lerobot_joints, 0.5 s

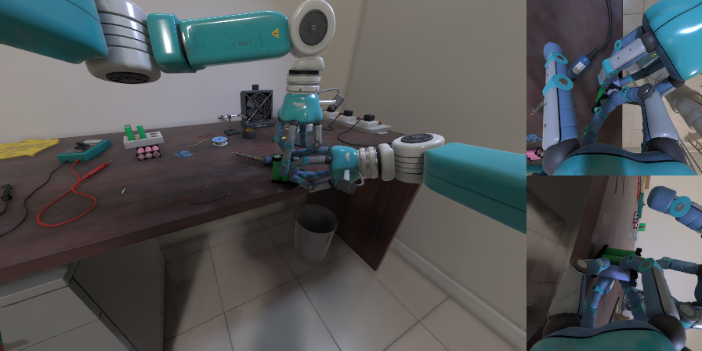R joints 60 -8 -25 31 97 -63 -45, 507 171 797, -13 94 -31, 68 31 66, 24, tips 0 -18 123, 19 0 123, 0 19 123, -19 0 123. L joints 68 41 -58 89 -105 96 -24, 504 176 833, -1 1 -100, 14 -99 -1, 0, tips 0 5 111, 84 0 118, 0 -5 111, -79 0 120. Torso joints 374. Camera 155 47 991, 74 45 -49, 52 -86 0
{"right_j1.pos": 60.1, "right_j2.pos": -7.8, "right_j3.pos": -24.8, "right_j4.pos": 30.7, "right_j5.pos": 96.6, "right_j6.pos": -62.8, "right_j7.pos": -45.1, "right_grip.pos": 19, "right_thumb_x.pos": 0.0, "right_thumb_y.pos": -17.9, "right_thumb_z.pos": 123.2, "right_index_x.pos": 18.9, "right_index_y.pos": 0.0, "right_index_z.pos": 123.2, "right_middle_x.pos": 0.0, "right_middle_y.pos": 19.1, "right_middle_z.pos": 122.9, "right_ring_x.pos": -19.2, "right_ring_y.pos": 0.0, "right_ring_z.pos": 122.9, "left_j1.pos": 68.4, "left_j2.pos": 40.6, "left_j3.pos": -57.8, "left_j4.pos": 89.1, "left_j5.pos": -104.6, "left_j6.pos": 95.9, "left_j7.pos": -24.2, "left_grip.pos": 0, "left_thumb_x.pos": 0.0, "left_thumb_y.pos": 5.0, "left_thumb_z.pos": 110.5, "left_index_x.pos": 84.2, "left_index_y.pos": 0.0, "left_index_z.pos": 118.1, "left_middle_x.pos": 0.0, "left_middle_y.pos": -5.0, "left_middle_z.pos": 110.7, "left_ring_x.pos": -79.1, "left_ring_y.pos": 0.0, "left_ring_z.pos": 120.1, "t1.pos": 374.4}

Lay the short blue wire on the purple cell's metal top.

{"right_j1.pos": 60.1, "right_j2.pos": -7.9, "right_j3.pos": -24.7, "right_j4.pos": 30.6, "right_j5.pos": 96.7, "right_j6.pos": -62.8, "right_j7.pos": -45.2, "right_grip.pos": 7, "right_thumb_x.pos": 0.0, "right_thumb_y.pos": -12.7, "right_thumb_z.pos": 121.2, "right_index_x.pos": 12.9, "right_index_y.pos": 0.0, "right_index_z.pos": 120.8, "right_middle_x.pos": -2.0, "right_middle_y.pos": 12.1, "right_middle_z.pos": 120.9, "right_ring_x.pos": -12.2, "right_ring_y.pos": 0.0, "right_ring_z.pos": 120.1, "left_j1.pos": 67.8, "left_j2.pos": 40.3, "left_j3.pos": -58.3, "left_j4.pos": 88.7, "left_j5.pos": -105.2, "left_j6.pos": 95.1, "left_j7.pos": -24.3, "left_grip.pos": 0, "left_thumb_x.pos": 0.0, "left_thumb_y.pos": 2.4, "left_thumb_z.pos": 108.4, "left_index_x.pos": 86.2, "left_index_y.pos": 0.0, "left_index_z.pos": 117.3, "left_middle_x.pos": 0.0, "left_middle_y.pos": -0.8, "left_middle_z.pos": 107.6, "left_ring_x.pos": -79.5, "left_ring_y.pos": 0.0, "left_ring_z.pos": 119.9, "t1.pos": 374.4}
